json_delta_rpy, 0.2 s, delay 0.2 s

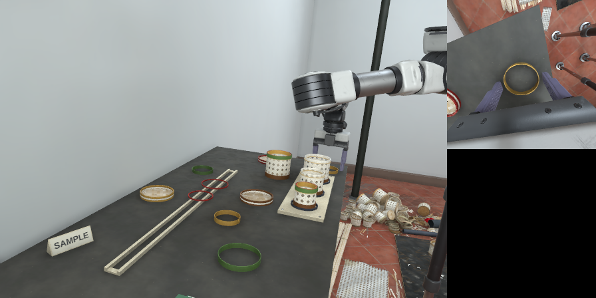R 505 -165 23, 0 0 -100, -100 9 0, 83. Base. Camera 434 1045 357, 35 -90 -25, -93 -37 5

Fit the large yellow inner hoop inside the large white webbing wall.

{"arm": {"grip": 0.59}}
